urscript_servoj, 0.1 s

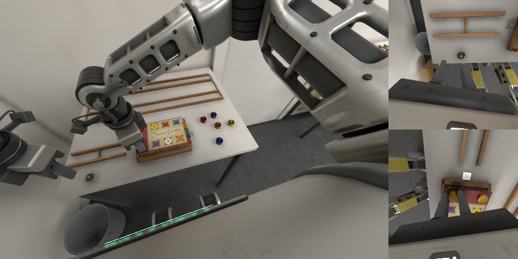R joints 104 -4 -111 94 -77 67 166, 345 86 847, 0 0 -100, 96 29 0, 21. L joints 88 78 -94 135 86 -86 40, 304 280 864, 0 0 -100, -29 -96 0, 34. Torso joints 344. Base. Head -17 55. Camera 109 -21 1206, 55 -17 -82, -29 -96 0
servoj([1.8173, -0.0709, -1.9440, 1.6421, -1.3362, 1.1711, 2.8976]) # right
rq_move(205) # right
servoj([1.5428, 1.3620, -1.6471, 2.3545, 1.4936, -1.5050, 0.7045]) # left
rq_move(176) # left
set_torso([0.344])
set_base([0.000, 0.000, 0.0000])
set_head([-0.2971, 0.9595])

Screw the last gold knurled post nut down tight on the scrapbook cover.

servoj([1.8160, -0.0716, -1.9455, 1.6417, -1.3376, 1.1697, 2.8953]) # right
rq_move(255) # right
